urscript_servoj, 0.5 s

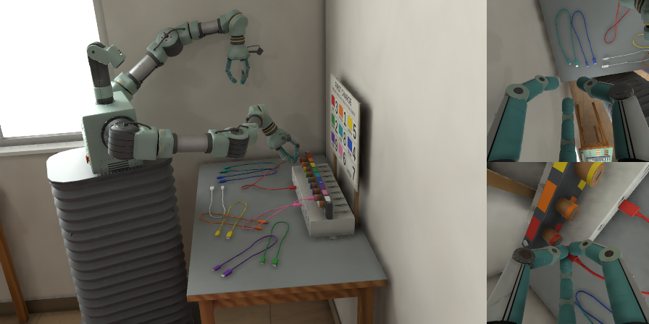R joints 78 8 -78 65 75 -103 -73, 710 -76 113, 51 -20 -83, -79 27 -55, 5, tips 0 -8 142, 11 3 144, -12 4 144. L joints 129 11 -132 45 -83 121 -109, 600 178 407, 0 0 -100, 0 -100 0, 30, tips 0 23 147, 20 -11 147, -20 -11 147. Torso joints 327. Camera -118 -1737 902, 32 86 -39, 93 -37 -7
servoj([1.3660, 0.1444, -1.3684, 1.1316, 1.3042, -1.7992, -1.2769]) # right
rq_move(246) # right
set_thumb([0.000, -0.008, 0.142]) # right
set_index([0.011, 0.003, 0.144]) # right
set_middle([-0.012, 0.004, 0.144]) # right
servoj([2.2549, 0.1896, -2.2990, 0.7786, -1.4553, 2.1166, -1.9026]) # left
rq_move(202) # left
set_thumb([0.000, 0.023, 0.147]) # left
set_index([0.020, -0.011, 0.147]) # left
set_middle([-0.020, -0.011, 0.147]) # left
set_torso([0.327])

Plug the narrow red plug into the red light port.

servoj([1.3701, 0.1303, -1.3648, 1.0691, 1.2782, -1.7534, -1.3330]) # right
rq_move(255) # right
set_thumb([0.000, -0.001, 0.138]) # right
set_index([-0.005, -0.001, 0.135]) # right
set_middle([0.005, -0.001, 0.135]) # right
servoj([2.2538, 0.1886, -2.2997, 0.7759, -1.4555, 2.1177, -1.9045]) # left
rq_move(200) # left
set_index([0.020, -0.012, 0.147]) # left
set_middle([-0.020, -0.012, 0.147]) # left
